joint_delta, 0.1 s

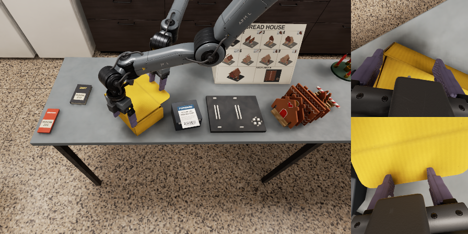R joints -4 11 -50 96 6 -77 27, 310 -5 964, 17 6 -98, 31 -95 0, 62. L joints 21 -9 -25 54 43 -79 15, 502 121 954, -1 17 -98, 50 -85 -15, 94. Torso joints 722. Base. Camera 516 624 1678, -25 -49 -83, -91 40 3

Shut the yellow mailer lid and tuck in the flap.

R503493501468499526500500 L497495508489492517505500 B500500500
